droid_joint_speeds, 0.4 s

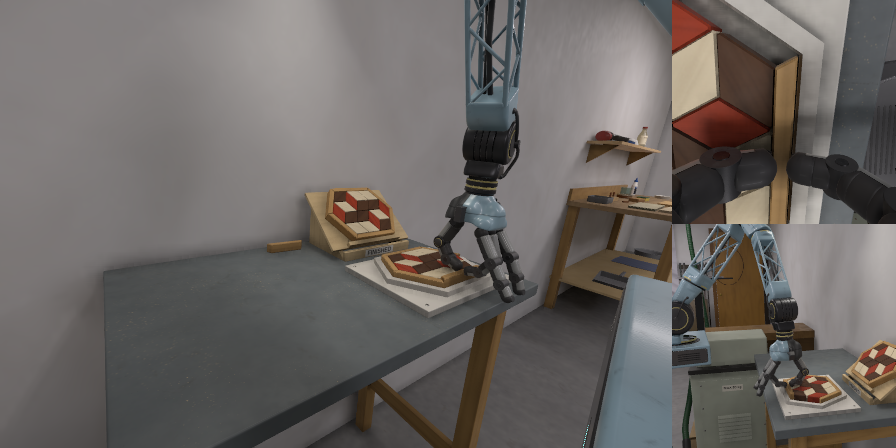R joints 2 32 -46 131 47 32 103, 425 -316 46, 3 -1 -100, -99 14 -3, 6, tips 0 -17 158, 30 105 171, 0 12 161, -30 111 168. Torso joints 506. Base. Camera 183 343 295, 68 -69 -24, -70 -71 7

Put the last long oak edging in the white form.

[0.01, 0.01, 0.01, 0.00, 0.01, -0.01, -0.01, 1.00, 0.000, -0.002, 0.001, 0.000, 0.003, -0.001, 0.000, 0.003, 0.001, 0.000, 0.000, 0.000, 0.000, 0.000, 0.000, 0.000]
